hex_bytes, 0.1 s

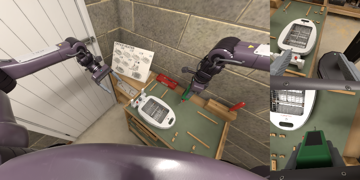R 322 469 314, -1 100 0, 46 1 89, 42. L -120 431 344, 71 57 -41, -50 0 -87, 91. Base. Head 5 54. Camera 740, 0 81 58, 100 0 0

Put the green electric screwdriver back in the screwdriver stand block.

7429197F7800800800B508008008008008008002C1800800800800800
